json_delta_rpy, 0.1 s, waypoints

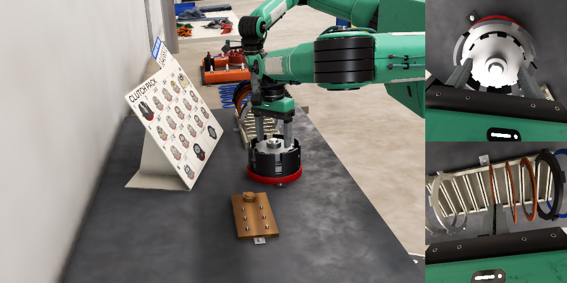R 507 -298 1003, -1 1 -100, -1 -100 -1, 2. L 506 59 959, -1 1 -100, 70 -71 -1, 79. Camera 699 1196 1450, -2 -92 -39, -100 5 -7

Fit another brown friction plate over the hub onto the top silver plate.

{"right": {"position": {"x": -0.1, "y": -0.4, "z": 26.8}, "rotation": {"roll": -0.1, "pitch": -0.2, "yaw": -0.2}, "grip": 0.00}, "left": {"position": {"x": -0.2, "y": -3.2, "z": 33.2}, "rotation": {"roll": 0.2, "pitch": -0.3, "yaw": 0.0}}}
